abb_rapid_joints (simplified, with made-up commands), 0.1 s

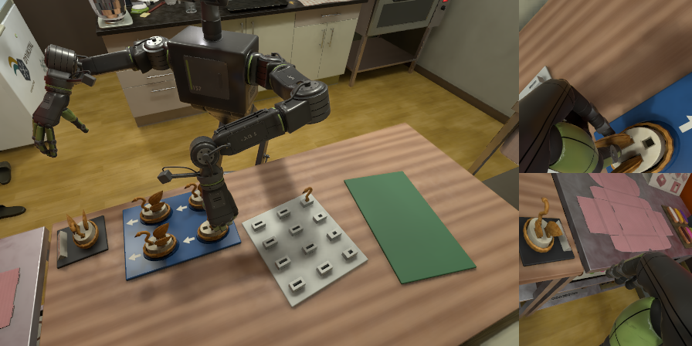R joints 78 57 -52 114 -117 97 -129, 493 -268 197, 1 0 -100, 100 -8 1, 96, tips 15 -12 123, 21 106 124, 4 106 125, -13 107 122, -28 104 102. L joints 107 36 -112 90 78 -80 95, 554 217 79, -17 -12 -98, -74 -64 21, 0, tips 15 -35 125, 16 -55 126, 6 -44 68, -10 -41 60, -22 -41 54. Torso joints 370. Base. Camera 912 444 728, -65 -19 -73, -30 95 2
T_ROB_R: MoveAbsJ [78.2,57.2,-51.9,114.3,-116.8,96.5,-128.9], v10, fine, tool0;
T_ROB_R: g_MoveTo 96.0;
T_ROB_R: Set_thumb [14.9,-12.0,123.1];
T_ROB_R: Set_index [21.1,105.6,124.2];
T_ROB_R: Set_middle [3.9,106.3,125.3];
T_ROB_R: Set_ring [-12.5,106.7,121.6];
T_ROB_R: Set_little [-28.2,104.4,102.2];
T_ROB_L: MoveAbsJ [107.1,36.3,-112.5,90.3,78.3,-80.4,94.9], v10, fine, tool0;
T_ROB_L: g_MoveTo 0.0;
T_ROB_L: Set_thumb [14.9,-34.8,124.7];
T_ROB_L: Set_index [16.4,-55.3,125.8];
T_ROB_L: Set_middle [6.4,-44.1,67.6];
T_ROB_L: Set_ring [-9.8,-41.4,60.3];
T_ROB_L: Set_little [-21.6,-40.7,54.2];
Set_torso [369.6];
Set_base [0.0,0.0,0.0];

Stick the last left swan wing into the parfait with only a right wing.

T_ROB_L: MoveAbsJ [107.0,36.3,-112.5,90.4,78.2,-80.3,94.9], v10, fine, tool0;
T_ROB_L: Set_thumb [16.9,-46.3,121.2];
T_ROB_L: Set_index [17.4,-45.8,123.3];
T_ROB_L: Set_middle [6.4,-44.1,66.7];
T_ROB_L: Set_ring [-9.9,-41.9,59.5];
T_ROB_L: Set_little [-20.7,-40.1,53.3];
